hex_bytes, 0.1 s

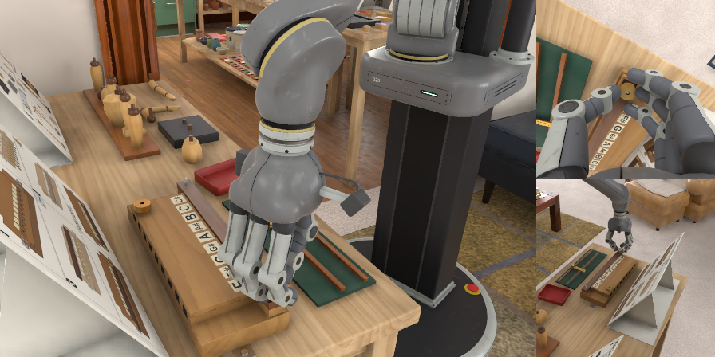R 14 397 476, -5 100 -5, -61 -7 -79, 20, tips 0 -19 175, 30 11 175, 0 24 179, -30 9 175. Camera 476, 1 48 88, 100 -1 0

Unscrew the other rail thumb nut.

8037FC80780181C63BF6E800800800800800800800800800800800800
